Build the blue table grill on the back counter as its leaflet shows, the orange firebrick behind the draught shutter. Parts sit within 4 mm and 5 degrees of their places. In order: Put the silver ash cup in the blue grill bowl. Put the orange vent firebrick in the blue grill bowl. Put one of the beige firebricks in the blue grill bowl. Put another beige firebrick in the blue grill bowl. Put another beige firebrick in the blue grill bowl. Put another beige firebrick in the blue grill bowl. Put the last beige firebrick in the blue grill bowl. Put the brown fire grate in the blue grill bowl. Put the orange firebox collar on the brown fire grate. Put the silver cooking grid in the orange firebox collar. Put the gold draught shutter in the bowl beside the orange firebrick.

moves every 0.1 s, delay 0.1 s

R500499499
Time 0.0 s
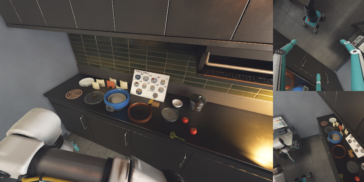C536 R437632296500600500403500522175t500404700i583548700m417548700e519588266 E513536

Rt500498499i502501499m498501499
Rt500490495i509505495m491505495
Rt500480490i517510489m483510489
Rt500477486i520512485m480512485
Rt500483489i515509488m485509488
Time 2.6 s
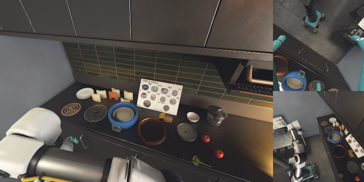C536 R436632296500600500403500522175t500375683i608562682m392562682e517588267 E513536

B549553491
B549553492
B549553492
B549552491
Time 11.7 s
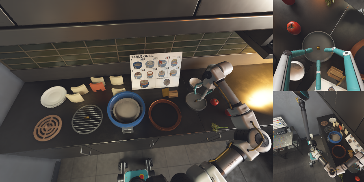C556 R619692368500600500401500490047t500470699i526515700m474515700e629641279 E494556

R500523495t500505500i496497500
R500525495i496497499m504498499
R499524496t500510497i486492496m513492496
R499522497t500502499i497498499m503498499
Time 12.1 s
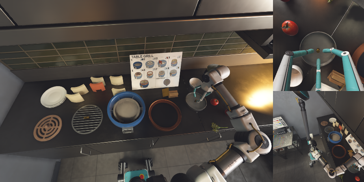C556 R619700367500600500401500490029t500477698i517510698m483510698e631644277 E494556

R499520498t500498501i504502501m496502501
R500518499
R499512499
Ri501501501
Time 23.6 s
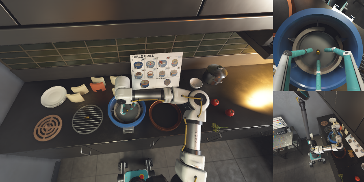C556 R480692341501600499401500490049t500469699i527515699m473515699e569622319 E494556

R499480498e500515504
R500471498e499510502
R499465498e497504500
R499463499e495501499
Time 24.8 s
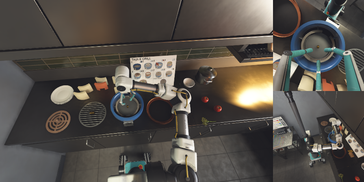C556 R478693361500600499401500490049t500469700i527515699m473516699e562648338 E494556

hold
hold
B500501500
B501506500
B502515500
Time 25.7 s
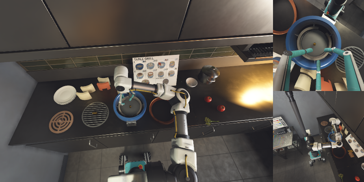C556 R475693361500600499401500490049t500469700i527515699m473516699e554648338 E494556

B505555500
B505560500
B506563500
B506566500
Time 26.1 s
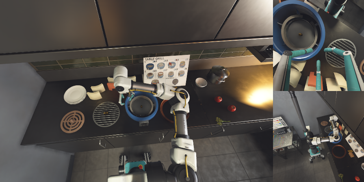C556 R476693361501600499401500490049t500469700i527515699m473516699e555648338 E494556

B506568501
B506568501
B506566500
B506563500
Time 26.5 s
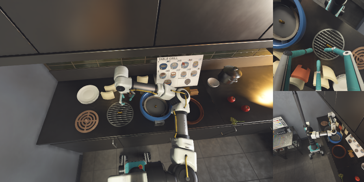C556 R478693361501600499401501490049t500469699i527515699m473516699e558648338 E494556

B506559500
B505553500
B504547500
B504539500
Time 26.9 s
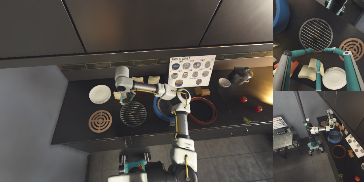C556 R479693361501600499401501490049t500469700i527515699m473516699e562648338 E494556

B503531500
B502522501
B501512501
hold
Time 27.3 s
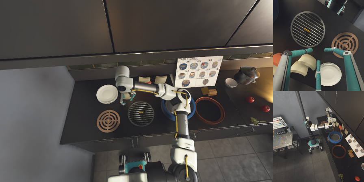C556 R480693361501600499401501490049t500469699i527515699m473516699e566648338 E494556

hold
hold
hold
hold
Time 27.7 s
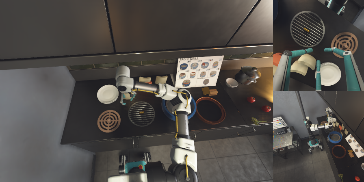C556 R479693361500600499401500490049t500469700i527515699m473516699e563648338 E494556

R504500508500492500500t500498500i502501500m498501500e504494499 B500500500
R512500518500484500500t500497500i503502500m497502500e511487497
R524501533500472500500e519478494
R533500543500464500500e522475492
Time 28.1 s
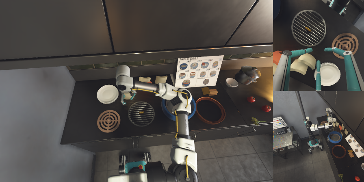C556 R481693365501600499402500479054t500466699i529517699m471517699e566644337 E494556

R538500551500458501500e520483493
R541500555501454501500e514494496
R542502557501452501500e508503499
R543502557501452500500e505506499
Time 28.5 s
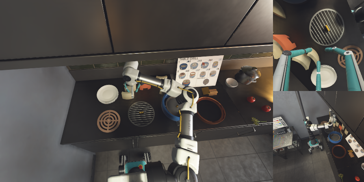C556 R494694382500600499424499436056t500466699i530517699m470517699e571640336 E494556

R543502556501452500500e499507501
R542501555501452500500e493504502
R540503553502452500500e488502504
R536506549502454500500
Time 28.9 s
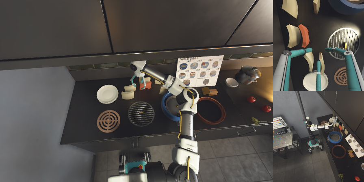C556 R508695401500600498469498405056t500466699i530517699m470517699e569642336 E494556

R526512535502461499500
R515516520502470499500
R506513508501482499500
R501506502501491500500
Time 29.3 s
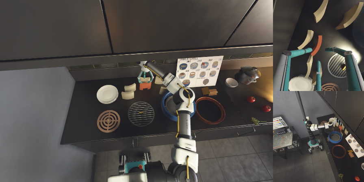C556 R517700413500600499512499401056t500466699i530517699m470517699e566644337 E494556

hold
hold
hold
R499499498
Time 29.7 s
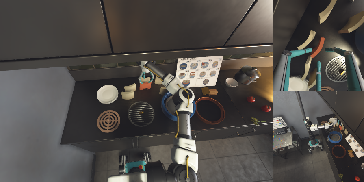C556 R517701414500600500517500401056t500466699i530517699m470517699e566645337 E494556

hold
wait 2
R503506497t500505500i496498500m504498500
R507515496500501500500
R507522496t500504500i496498500m504498500
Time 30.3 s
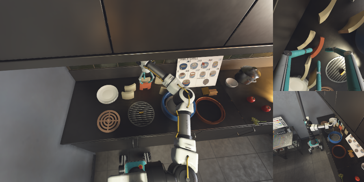C556 R518703414500600500516500401049t500470699i527515699m473516699e568646337 E494556

R505525497t500503499i496498499m504497499
R501524497t500509498i489494497m511493497
R499521498t500502500i499499500m502499500
R499514498t500497501i503502501m497502501
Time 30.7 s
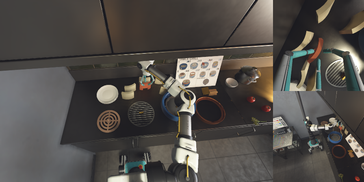C556 R519711413500600500516500401032t500477698i519511697m481511698e570651337 E494556

Ri505503502
Ri502501501
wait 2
R499500499t500505500i495497500m504498500
Rt500511500i491494500m509495500
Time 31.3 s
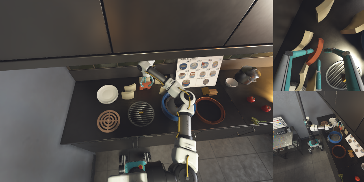C556 R519713413500600500516500401043t500472699i524514699m476514699e570652337 E494556

Rt500512500i490494500m509495500
Rt500511500i490494500m509494500
Rt500499500i495498500m503498501
Rt500501499i498499499m500499500
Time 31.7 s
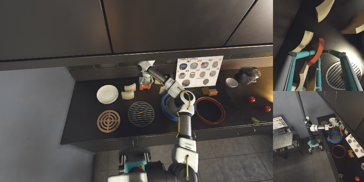C556 R519714413500600500516500401019t500484700i513508700m486508699e570652337 E494556

Rt500514495i486491494m513492494
Rt500528489i473483486m528484486
R499497498t500534485i465477480m536478480
R499494498t500534485i472476483m527477484
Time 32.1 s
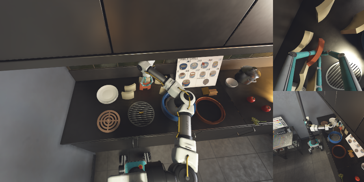C556 R519714413500600500516500401008t500486698i503508697m497508696e570652336 E494556

R500487498t500534485i477475484m520476486
R499479498t500532486i478474484m519475486
R499465498i479474485m518475487e495481500
R499450498
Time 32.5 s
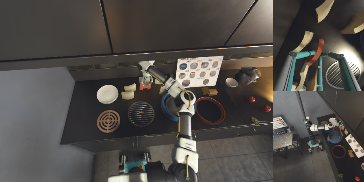C556 R519710413500600500516500401007t500485698i502507696m498507695e570649336 E494556

R499434499i481474485m517475487
R501426496m516475488
R509428485t500534485i482473486m515474488
R521437471e527457483
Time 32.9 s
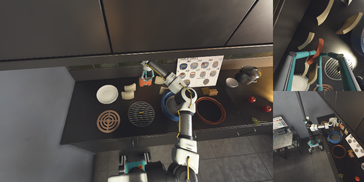C556 R520689412500600500516500401006t500484699i502506696m498506695e567637335 E494556

R535456456501501500500e555461474
R545472445i484473487m513474489e571472466
R549487439500502500500e574481460
R551493438i486473487m512474489e570489458
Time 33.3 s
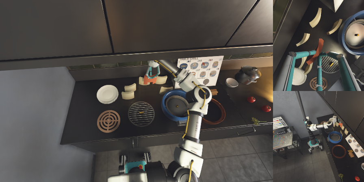C556 R532675399500600501515501401006t500484699i502505696m498505695e589626325 E494556

R550495437
R549496436498501500500t500536484i488473488m510474490
R549497436
R549498437499501500500i489472488m509473490e555513449
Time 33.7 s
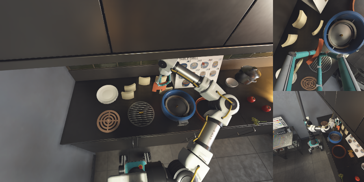C556 R548674378500600501513501401006t500483699i502505696m498505695e610627310 E494556

R550498437499502500500
R550498437i491472489m507474491
R550501437
R549505439499501499500
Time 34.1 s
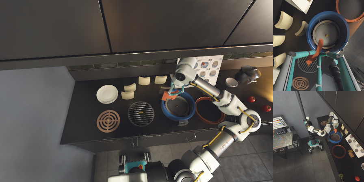C556 R566674358500600501512501401005t500483699i502504696m498504695e627633292 E494556

R545511443
R539514450499501500500
R530515461499501500500
R521513473
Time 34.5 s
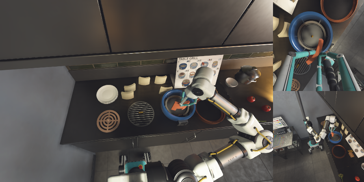C556 R581678340500600501511501401005t500483699i502504696m498504695e636643274 E494556

R511507484t500538483
hold
R500499497
hold
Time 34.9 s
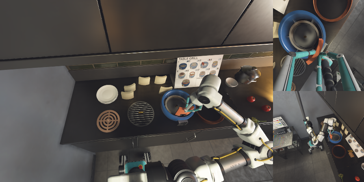C556 R585681334500600500510500401005t500483699i502504696m497504695e638645270 E494556

hold
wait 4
R497500497503501496500
R496502495506501492500
R495504494508501489500
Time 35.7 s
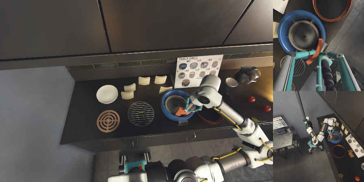C556 R585682334502600501510501400005t500483699i502504696m497504695e638645270 E494556

R495505494508501489500t500539482i492472490m507474492
R496509495506501492500
R497513495504500494500
R498517496502500497500
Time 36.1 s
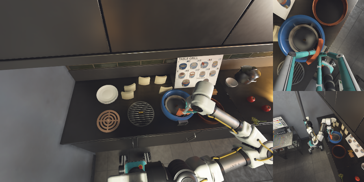C556 R585685333514599510509508401005t500483699i502504697m498504696e638646270 E494556

R498518497
R498513498
hold
hold
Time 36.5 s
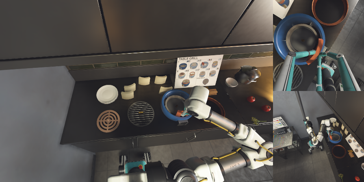C556 R585691333515598510509509401005t500483699i502504697m498504696e639647268 E494556

hold
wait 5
R499499498
R499501498
R499503499
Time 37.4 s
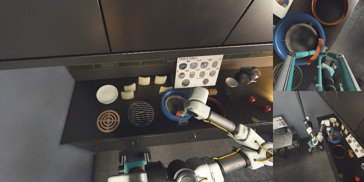C556 R585691333515598511510509401005t500483699i502504697m498504696e639648268 E494556

R499504499
R498505499t500540481i493473490
R498505498
R498505498
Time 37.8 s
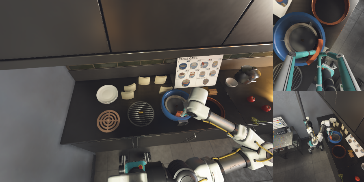C556 R585693333515598510510509401005t500483699i502504697m498504696e639648268 E494556

R499497499
hold
hold
hold
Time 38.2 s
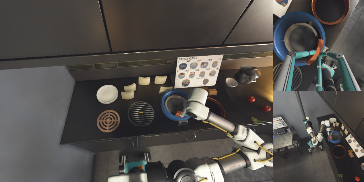C556 R585693333515598511510509401005t500483698i502505697m498505696e639648268 E494556

hold
hold
R499493499
R499489498
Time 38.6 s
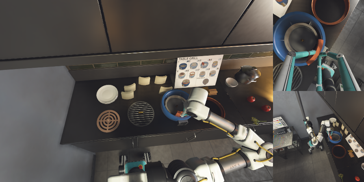C556 R585693333515598510510509401005t500483698i502505697m498505696e639648268 E494556

R500486499501500500500
R500486499
hold
R500493499
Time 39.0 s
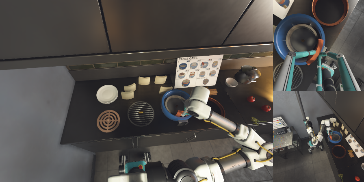C556 R585689333515598511509510401005t500483698i502505697m498505696e639647268 E494556

hold
hold
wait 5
R498499499501500499500
R497501498502499496500
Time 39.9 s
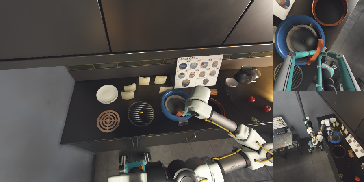C556 R585689333515598511509510401005t500483698i502505697m498505696e639647268 E494556

R496503498502499496500
R497504499
R498504499501500498500
R499504499
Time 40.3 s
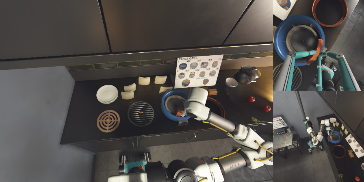C556 R585690333519597513511511401005t500483698i502505697m498505696e639647269 E494556

R499504498
R499505498
R499505498
R499504499
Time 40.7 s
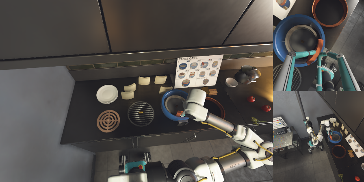C556 R585693333519597513511511401005t500483698i502505697m498505696e639648269 E494556

R498504499
R499498499
hold
hold
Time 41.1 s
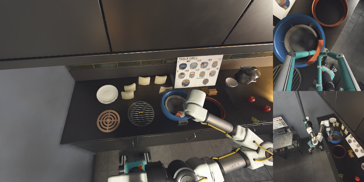C556 R585693333519597513511511401005t500483698i502505697m498505696e639648269 E494556

hold
hold
hold
R498494499
R498490499500499501500
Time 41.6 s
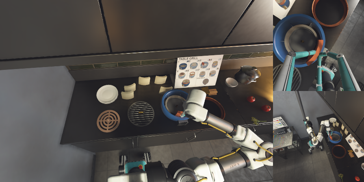C556 R585693333519597513511511401005t500483698i502505697m498505696e639648268 E494556

R499486499499499503500
R500485499498498504500
hold
R500493498499499502500
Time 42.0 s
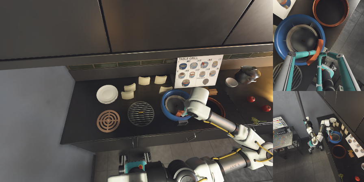C556 R585689333515598512512510401005t500483698i502505697m498505696e639648268 E494556

R499496499
hold
hold
hold
hold
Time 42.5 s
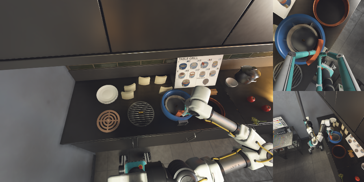C556 R585689333515598511512509401005t500483698i502505697m498505696e639648268 E494556

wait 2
R499499498
R499501498
R499504498
R499505498
R499505499500501500500
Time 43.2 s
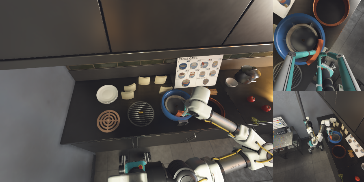C556 R585691333515598511512509401005t500483698i502505697m498505696e639648267 E494556

R499505499
R498505499
R498505498
R498505498
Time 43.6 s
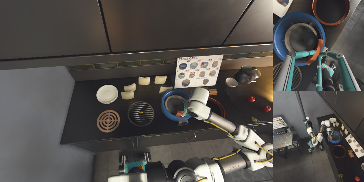C556 R585693333515598511511509401005t500483698i502505697m498505696e639649267 E494556

R499498498
R499497499
hold
hold
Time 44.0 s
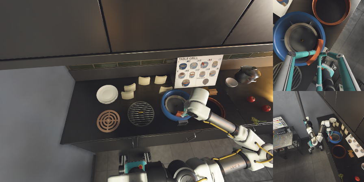C556 R585693333515598511511509401005t500483698i502505697m498505696e639649267 E494556

hold
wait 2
R498494499
R498490499
R498487499
